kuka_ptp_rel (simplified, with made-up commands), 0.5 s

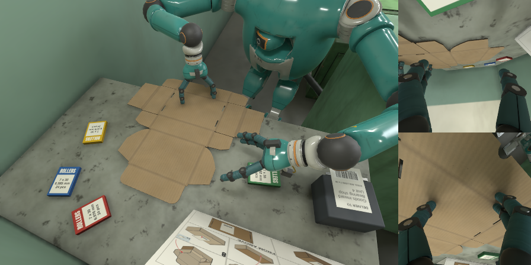R joints 92 68 -55 121 -97 86 113, 474 -143 820, 13 14 -98, -78 63 -2, 110, tips 0 -64 146, 12 63 147, -12 63 147. L joints 88 62 -45 76 -61 59 27, 664 127 894, 22 -80 -56, 97 17 14, 126, tips 0 75 146, 12 -74 147, -12 -74 146. Torso joints 354. Base. Camera 920 217 1378, -45 -37 -81, -58 81 -5

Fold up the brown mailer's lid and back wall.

R: PTP_REL {A1 2.69, A2 -3.33, A3 -4.76, A4 7.51, A5 -13.63, A6 7.03, A7 11.12}
R: GRIP(109.7)
L: PTP_REL {A1 0.04, A2 -0.08, A3 -0.01, A4 -0.18, A5 0.02, A6 0.07, A7 -0.08}
